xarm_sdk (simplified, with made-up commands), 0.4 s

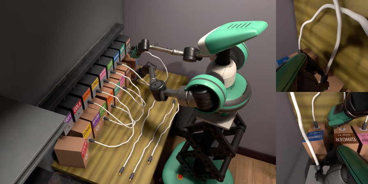R 692 -156 273, 86 -50 -13, -4 19 -98, 4, tips 17 35 124, 17 61 126, 7 46 62, -10 43 55, -22 42 50. L 633 -84 64, 66 45 -60, -17 87 45, 4, tips 16 -33 124, 16 -60 127, 7 -45 62, -10 -43 56, -22 -42 51. Base. Camera -153 1120 1264, 39 -62 -68, -85 -53 0
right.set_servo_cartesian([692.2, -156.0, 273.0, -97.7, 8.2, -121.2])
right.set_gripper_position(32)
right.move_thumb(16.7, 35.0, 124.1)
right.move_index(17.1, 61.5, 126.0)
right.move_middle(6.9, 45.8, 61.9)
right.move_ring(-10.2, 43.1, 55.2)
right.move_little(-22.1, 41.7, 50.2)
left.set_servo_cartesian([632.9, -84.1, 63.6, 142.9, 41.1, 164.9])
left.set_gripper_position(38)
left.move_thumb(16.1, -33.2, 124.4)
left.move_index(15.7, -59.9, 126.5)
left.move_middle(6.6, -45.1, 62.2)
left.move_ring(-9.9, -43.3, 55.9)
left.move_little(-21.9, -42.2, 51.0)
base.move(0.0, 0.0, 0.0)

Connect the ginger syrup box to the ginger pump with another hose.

right.set_servo_cartesian([701.9, -160.5, 267.0, -97.7, 8.1, -121.2])
right.set_gripper_position(0)
right.move_thumb(18.8, 54.6, 116.9)
right.move_index(19.3, 40.2, 117.7)
right.move_middle(6.9, 45.8, 61.8)
right.move_ring(-10.8, 42.8, 55.5)
right.move_little(-21.6, 41.6, 50.2)
left.set_servo_cartesian([638.1, -80.6, 56.9, 143.1, 41.0, 165.0])
left.set_gripper_position(0)
left.move_thumb(17.1, -49.5, 119.3)
left.move_index(18.4, -43.0, 120.5)
left.move_ring(-10.0, -43.4, 55.7)
left.move_little(-21.5, -42.3, 51.1)
base.move(0.0, 0.1, 0.0)
